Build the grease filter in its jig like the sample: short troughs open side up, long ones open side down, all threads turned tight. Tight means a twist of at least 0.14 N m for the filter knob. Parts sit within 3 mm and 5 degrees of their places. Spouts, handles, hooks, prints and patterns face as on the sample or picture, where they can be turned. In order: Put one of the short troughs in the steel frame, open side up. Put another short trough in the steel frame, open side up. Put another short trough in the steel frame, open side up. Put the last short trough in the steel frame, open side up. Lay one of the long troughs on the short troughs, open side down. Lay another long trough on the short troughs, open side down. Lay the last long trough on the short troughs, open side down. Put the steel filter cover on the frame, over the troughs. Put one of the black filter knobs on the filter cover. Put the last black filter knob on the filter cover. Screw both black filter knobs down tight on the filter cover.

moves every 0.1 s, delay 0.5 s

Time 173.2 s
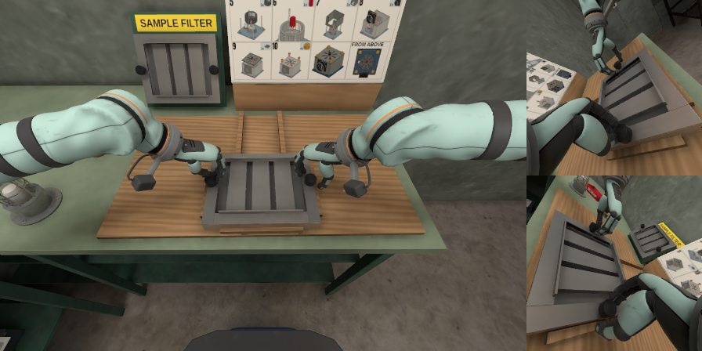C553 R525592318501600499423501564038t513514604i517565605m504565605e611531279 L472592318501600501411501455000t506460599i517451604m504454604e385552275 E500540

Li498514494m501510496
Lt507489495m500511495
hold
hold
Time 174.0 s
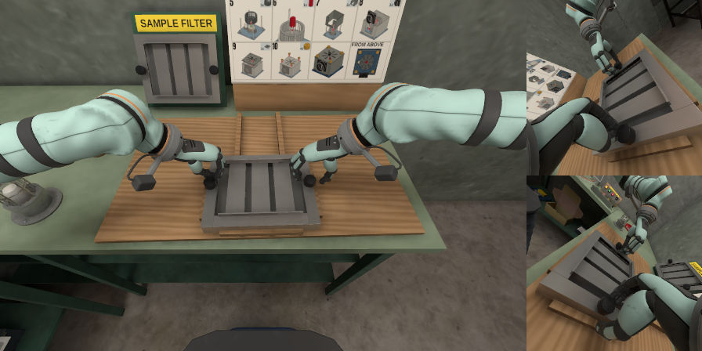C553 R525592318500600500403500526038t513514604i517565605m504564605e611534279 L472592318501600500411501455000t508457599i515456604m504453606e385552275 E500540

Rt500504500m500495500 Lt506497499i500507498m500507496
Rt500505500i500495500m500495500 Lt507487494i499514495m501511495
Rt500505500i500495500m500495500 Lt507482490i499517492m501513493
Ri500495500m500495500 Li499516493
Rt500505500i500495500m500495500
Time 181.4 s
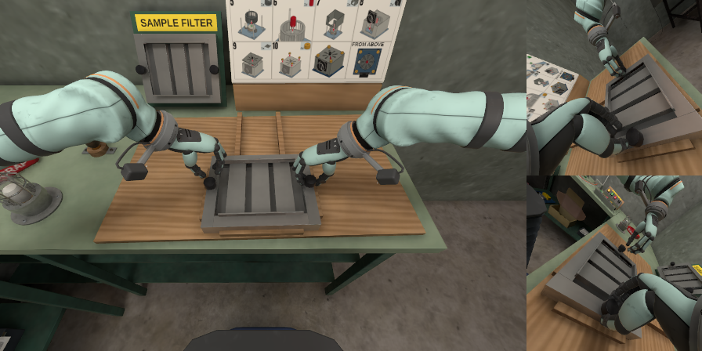C553 R525592316500600500403500524016t512525604i518555605m503552605e612534279 L472586317500600500411500455016t513475605i518446606m503446605e385549275 E500540

R500498498500519500500t511527489m501489495
R500498499500512500500t513527489
R501498499501506500500t515527489
Rt516528488
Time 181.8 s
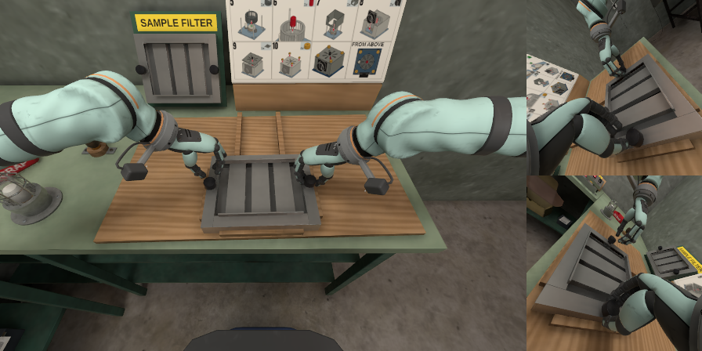C553 R525592316500600500412500548016t507525604i519553605m503553605e612531278 L472586317500600500411500455016t513475605i518446606m503446605e385549275 E500540

hold
Rt517528488
hold
Rt518528488
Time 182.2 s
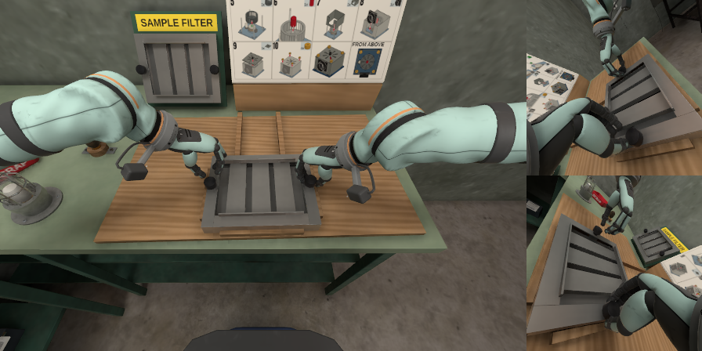C553 R525592316499600500425500567015t504525604i517553605m503553605e611530279 L472586317500600500411500455016t513475605i518446606m503446605e385549275 E500540

hold
R500498499499505499500t519529487
R500498499500511499500
R499498498500514500500e494497505
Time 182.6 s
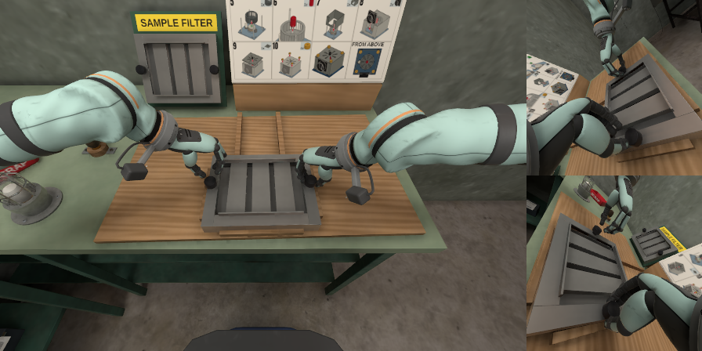C553 R525592316499600501426499567016t504525604i517553605m503553605e611530279 L472586318500600500411500455016t513475605i518446606m503446605e385549275 E500540

R499498498500514500500
R499498498500510500500
R499498498500505500500t519530486
hold
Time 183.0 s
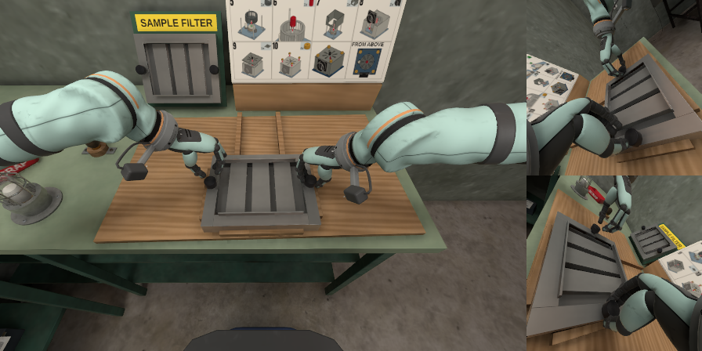C553 R525592316500600500429500571016t507525604i517553605m503553605e611530279 L472586317500600500411500455016t513475605i518446606m503446605e385549275 E500540

hold
Rt512517495i500490497m500494498 L500498499t500504500i500496500m500496500
R499497498t501502500i500499500m500499500 L500497499t500510500i500490500m500490500
Rt500499500i500501500m500501500 Lt500513500i500487500m500487500
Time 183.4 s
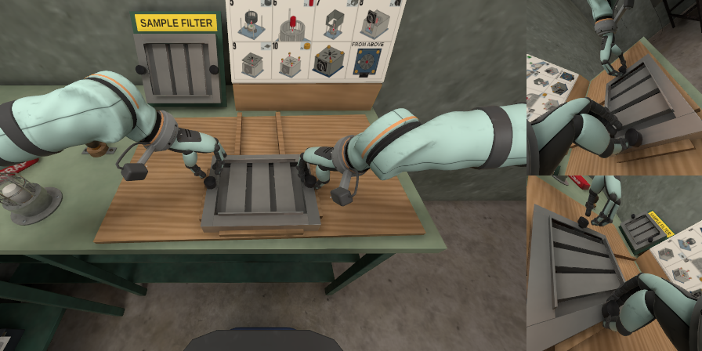C553 R525592316500600500441500581016t506525604i517553605m503553605e609529280 L472586317500600500411500455016t513475605i518446606m503446605e385549275 E500540

Rt501498500i499502500m500501500
Rt502498500i499502500m500502500
R500497499t502498500i499503500m500502500 L500496499
R500491499t504493500i500508500m500508499 L499490499
R501484499t505488500i500513500m500512499 L497485499
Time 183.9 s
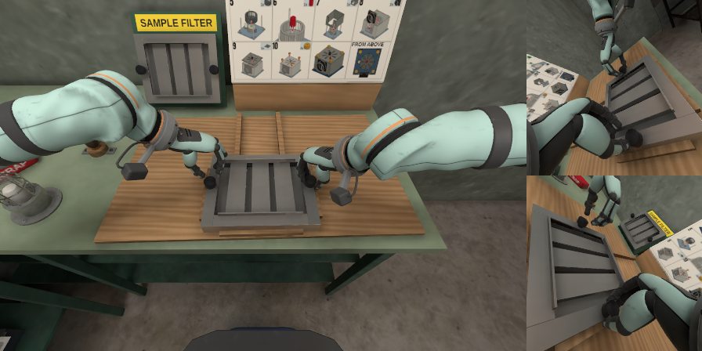C553 R525592316500600500442500581017t506524604i518554605m503554606e609529280 L472586318500600500411500455023t513478605i518443606m503443605e385548275 E500540

R502478499t505490500i500509500m500510499 L487484498500497500500
R505475500500499500500t503495500 L476484497500495501500
R515476502500496500500t502499500i500501500 L468484495500493501500
R525479504500494500500 L465484496500492500500
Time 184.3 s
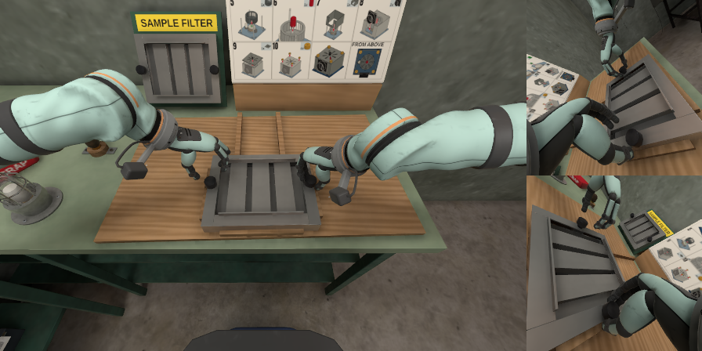C553 R525592316500600500442500582023t506521604i517557605m503557606e609528281 L472585318500600500411500455042t512488605i518433606m503433605e385548275 E500540

R532482505500493500500 L474488497500494500500
R533484505500492500500 L486492498
R524489504500494500500 L495496499
R513494503500497500500
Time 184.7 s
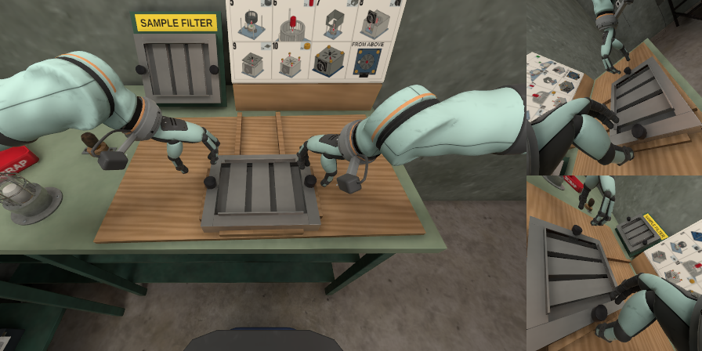C553 R526583316500600500442500581044t511511604i517567605m503567605e610524277 L466579317500600500413500451043t512488605i518433606m503433605e382543271 E500540

R505497501 L500499500500499500500
hold
hold
L500498498
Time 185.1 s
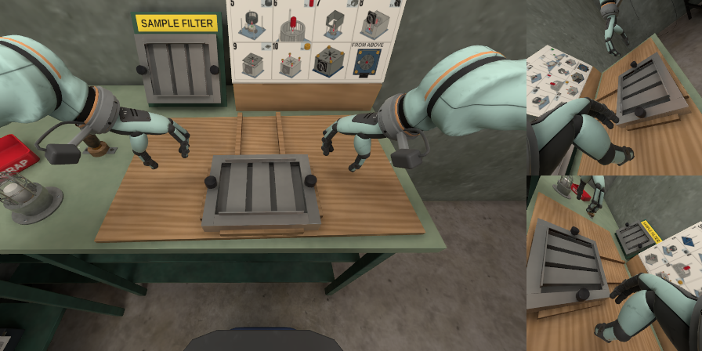C553 R539575319500600500433500575044t512511604i517568606m503568605e619522266 L455574316500600501417500444043t512488605i518433606m503433605e376538261 E500540

hold
hold
hold
hold
